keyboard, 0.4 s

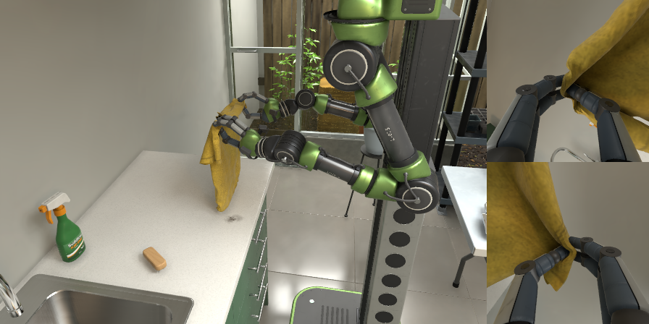R -33 530 1359, -95 -32 0, 31 -93 20, 0, tips 0 -5 141, 12 7 144, -12 7 144. L -96 489 1081, -82 -40 41, -27 90 35, 0, tips 0 4 142, 12 -6 144, -12 -6 144. Base. Camera 994, -2 50 87, 100 5 0

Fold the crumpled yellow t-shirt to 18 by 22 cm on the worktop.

R> d28 f10 s5 k2 e2 j4 L> d26 f1 s6 i4 q2 j4
